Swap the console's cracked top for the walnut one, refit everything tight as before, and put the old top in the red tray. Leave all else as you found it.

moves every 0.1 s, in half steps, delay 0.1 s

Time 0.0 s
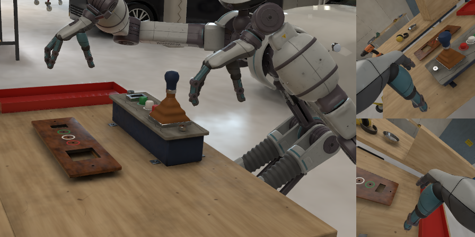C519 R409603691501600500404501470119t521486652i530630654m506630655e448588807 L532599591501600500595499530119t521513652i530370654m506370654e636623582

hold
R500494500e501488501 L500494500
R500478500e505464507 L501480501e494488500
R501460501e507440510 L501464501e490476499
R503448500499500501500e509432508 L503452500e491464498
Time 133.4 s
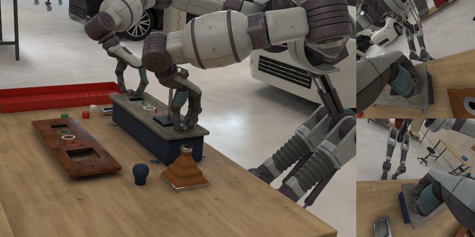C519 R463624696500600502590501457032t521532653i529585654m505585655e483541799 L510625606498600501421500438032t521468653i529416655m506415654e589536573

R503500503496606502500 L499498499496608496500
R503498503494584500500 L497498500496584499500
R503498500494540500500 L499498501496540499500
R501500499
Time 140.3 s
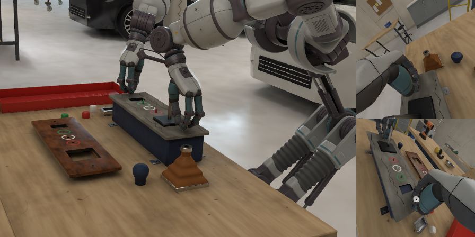C519 R463623695500600500462500408015t521538652i531575654m505573655e494530826 L509623606500600500434500575015t521461652i529425654m505425654e582520583

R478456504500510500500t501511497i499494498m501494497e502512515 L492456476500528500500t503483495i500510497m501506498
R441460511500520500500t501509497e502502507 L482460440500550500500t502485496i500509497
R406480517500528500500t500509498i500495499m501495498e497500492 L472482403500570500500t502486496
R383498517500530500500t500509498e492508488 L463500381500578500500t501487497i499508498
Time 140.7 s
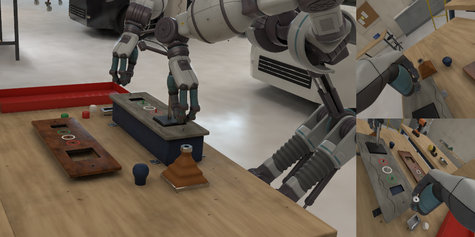C519 R451615698500600500450500414016t521537652i530575654m506573654e494532827 L505616594500600501465499594015t521461652i530425654m505425654e593519578

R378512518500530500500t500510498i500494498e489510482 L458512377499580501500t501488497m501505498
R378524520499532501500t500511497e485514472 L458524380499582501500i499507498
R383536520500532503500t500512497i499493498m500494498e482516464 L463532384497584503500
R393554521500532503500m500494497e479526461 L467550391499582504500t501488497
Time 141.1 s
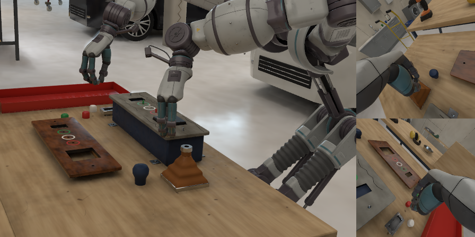C519 R428619702501600500433500426016t521537653i531574654m506573655e491534823 L497619571502600501518499598016t521461653i530425654m506425654e606526572

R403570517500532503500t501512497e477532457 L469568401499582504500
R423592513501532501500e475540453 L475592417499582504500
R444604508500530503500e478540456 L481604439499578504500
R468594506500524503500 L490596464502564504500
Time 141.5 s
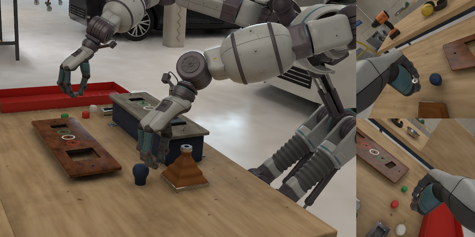C519 R408639705501600500416501446016t522538653i530575654m505573654e485543812 L491639550502600500576499565016t521461653i530425654m506425654e618541565

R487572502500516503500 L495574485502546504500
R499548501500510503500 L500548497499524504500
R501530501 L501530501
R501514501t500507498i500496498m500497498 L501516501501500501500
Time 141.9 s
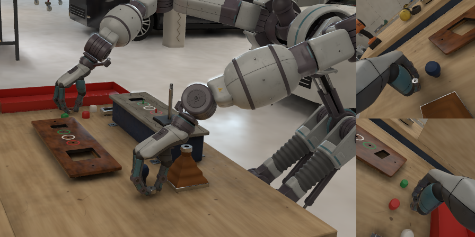C519 R406650705500600500412500453016t522538653i530575654m505572654e484549809 L490651548501600499588500547016t521461653i530425654m506425654e617545565

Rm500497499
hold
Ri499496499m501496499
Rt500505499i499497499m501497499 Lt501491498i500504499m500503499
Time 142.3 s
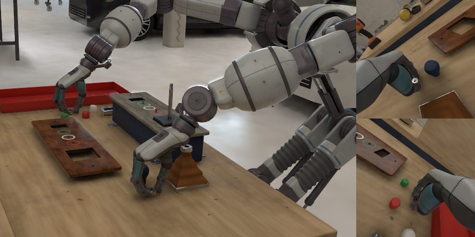C519 R406650706500600500412500453016t522538652i530576654m505573654e484549809 L490651548500600500588500547016t521462653i530426654m506425654e617545565

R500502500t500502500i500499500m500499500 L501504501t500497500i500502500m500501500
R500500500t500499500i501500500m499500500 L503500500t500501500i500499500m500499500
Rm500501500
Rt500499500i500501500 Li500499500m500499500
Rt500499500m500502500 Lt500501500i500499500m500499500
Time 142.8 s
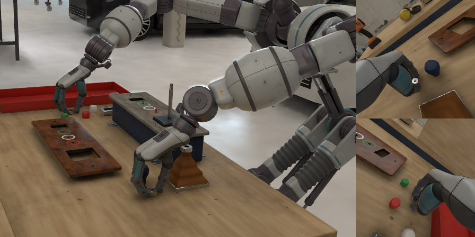C519 R406650706500600500412500453019t522536653i531576654m505574655e484549809 L491651548500600500588500547019t521463653i530424654m505423654e617546564

R500494500t500497500i500504500m500504500 L500496500t500503500i500497500m500497500
R501470499t500493500i499509500m500510500 L500474500t500506500i500492500m500492500
R507440495t500490500i499511500m500514500 L501446501
R528412482t500489500i499512500m500514500e510450504 L507412501t501502500m500496500
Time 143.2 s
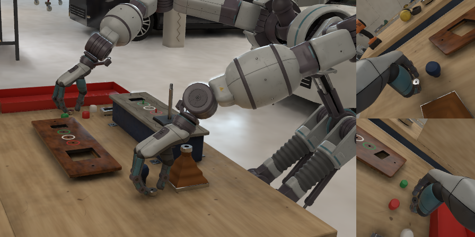C519 R406644705500600500412500453035t521529653i530585654m505584655e484546810 L490645548500600500588500547031t521468653i530417655m505416654e620544565

R551402468t500489500i500511500m501512500e514438502 L514390499
R574412449t500488500i500511500m501511500e512442492 L525384499
R588432440t500488500i500511500m500510500e511448483 L541390500
R598452435t500488500i500511500m500510500e507454471 L561402499
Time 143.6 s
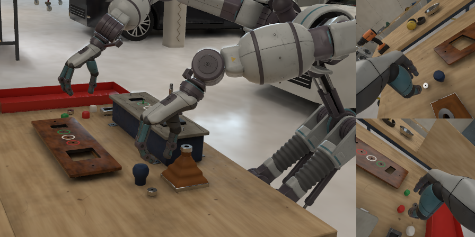C519 R421626695499600500412499453065t521514653i530600654m506600655e487533809 L496621548500600500588500547032t521469653i530416655m505416654e632542564

R602462431t500489500i500510500m500510500e506460467 L579416500
R608470428t500489500i500510500m500511500e503468459 L598442500
R608478428t500489500i500510500m500511500e502470453 L605468499
R608484428t500489500i500511500m500511500e502470445 L586488498
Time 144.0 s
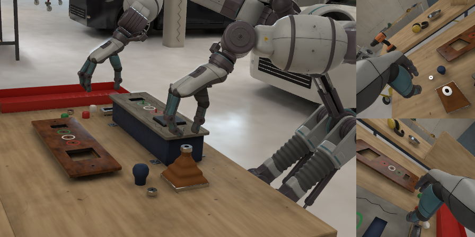C519 R442619682499600500412499453089t521502653i530612655m506612655e488527804 L513607548499600500588501547032t522468653i530416655m505416654e649553564

R608490428t500490500i500511500m500511500e502474436 L561498499
R605494428t500490499i500507501m500511500e503476432 L533502500
R605498431i500508499m500509500e504480425
R606498429e505482421
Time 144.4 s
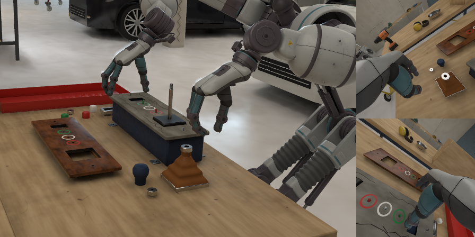C519 R468617665499600500412500453119t521487652i530626655m506628655e489520786 L524606548500600500588500547032t522468653i530416655m505416654e660572566

R601500432e508484420
R583500446
R558500461
R529500480
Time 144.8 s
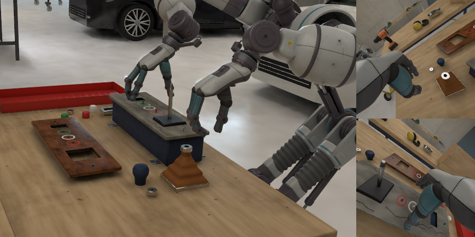C519 R486617653499600500411500453119t521486652i530629654m506630655e491518771 L524606548500600500588500547032t522468653i530416655m505416654e660572566

R508500494499500499500
R499500501
hold
hold
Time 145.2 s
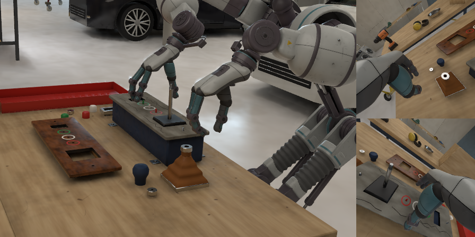C519 R487617652500600500411500454119t521486652i530629654m506630655e491518770 L524606548500600500588500547032t522468653i530416655m505416654e660572566

hold
Rt500499499i500502499m500501499
Rt501492497i500511495m500506497
Rt501481490i500523486m500516490
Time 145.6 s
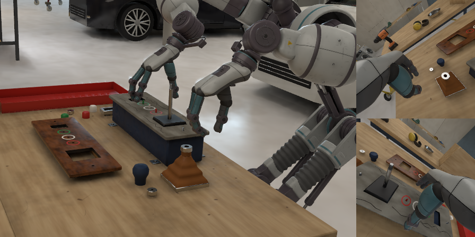C519 R487617652500600500411500453119t521486651i530631653m506630654e491518770 L524606548500600500588500547032t522468653i530416655m505416654e660572566

Rt500475484i500525481m500520486
Rt498479483i500519482m500519484
Rt499488488m500514488
Rm500509492
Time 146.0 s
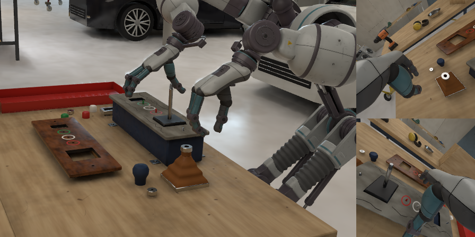C519 R487617652500600500411500453119t521457632i530659631m505655636e491518771 L524606548500600500588500547032t522468653i530416655m505416654e660572566

hold
hold
R500522500t501504502i499496504m500496504
R501544499t501505503i499495505m500495505
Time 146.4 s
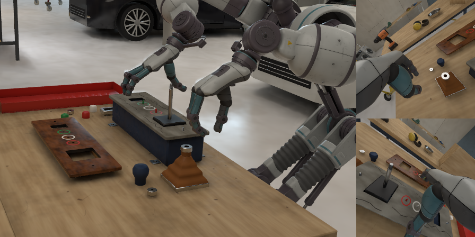C519 R487617652500600500411500453119t521456631i530660630m505660632e491518771 L524606548500600500588500547032t522468653i530416655m505416654e660572566

R501554499t500505503i500495505
R500552500t500501501i500499501m500499500e492524485
R500546500t500504503i500497502m500498501
R500534500t500499499i500499500m501500500
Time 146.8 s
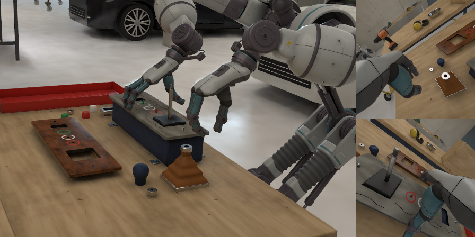C519 R487629652500600500411500453119t522461634i530655635m505655636e488525767 L524606548500600500588500547032t522468653i530416655m505416654e660572566

R501520501t500503502i500497502m500499501
Rt500500501i500500501
R500500500i500501500
Rt500500499
Rt500501502i500498502m500499502
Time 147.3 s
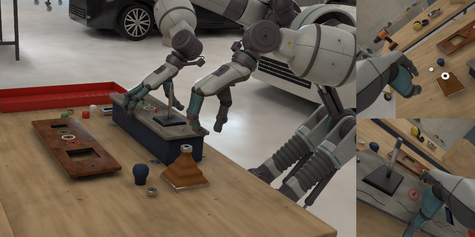C519 R487632652500600500411500454119t522462636i530654636m505654637e488526767 L524606548500600500588500547032t522468653i530416655m505416654e660572566

Rt500505505i500495504m500496504
Ri500495505m500495505
Ri500495504m500495504
Rt500502501i500494504m500495504
